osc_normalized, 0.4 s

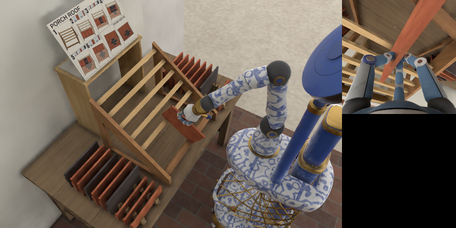R 474 130 958, 54 -3 -84, 2 100 -2, 4, tips 0 -16 146, 4 4 145, -6 4 144. Base. Camera -1 963 2173, 35 -53 -78, -84 -54 -1

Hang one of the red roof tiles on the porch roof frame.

[0.028, 0.187, -0.030, -0.340, 0.003, -0.218, 0.56, 0.000, 0.000, 0.000, 0.000, 0.000, 0.000, 0.000, 0.000, 0.000, 0.000, 0.000, 0.000]
